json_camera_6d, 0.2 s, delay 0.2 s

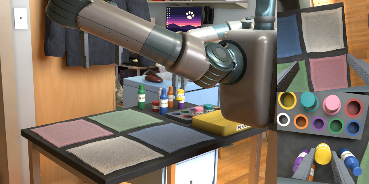R 198 2 1862, -1 97 23, -78 14 -61, 41. L -127 -103 1356, 0 98 22, -77 14 -63, 128. Base. Camera 1274, 1 -98 -22
{"right": {"position": [0.198, 0.002, 1.862], "rotation": [0.620, 0.189, -0.761, -0.784, 0.135, -0.605], "gripper": 0.041}, "left": {"position": [-0.127, -0.103, 1.356], "rotation": [0.643, 0.172, -0.747, -0.766, 0.138, -0.628], "gripper": 0.128}, "base": [0.000, 0.000, 0.000]}

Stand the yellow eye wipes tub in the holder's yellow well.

{"right": {"position": [0.288, 0.007, 1.843], "rotation": [0.620, 0.178, -0.764, -0.784, 0.130, -0.607], "gripper": 0.036}, "left": {"position": [-0.127, -0.103, 1.356], "rotation": [0.643, 0.173, -0.746, -0.766, 0.137, -0.628], "gripper": 0.128}, "base": [0.000, 0.000, 0.000]}
